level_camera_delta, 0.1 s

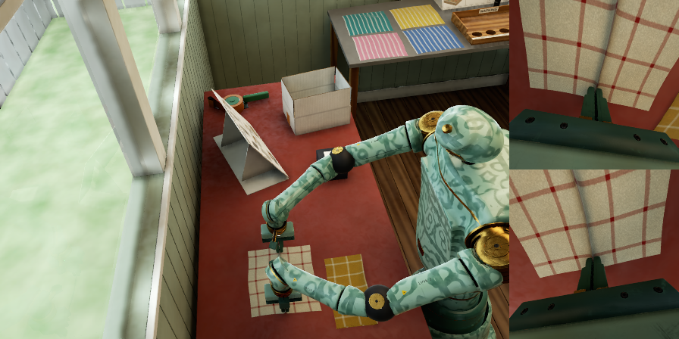R -57 1340 957, -1 100 -1, -100 -1 -5, 2. L -48 1340 725, 0 100 1, 100 0 5, 2. Base. Camera 1353, -8 70 71, 99 11 0

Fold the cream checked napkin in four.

R499497501500500500498 L499496500500500500498 B500500500
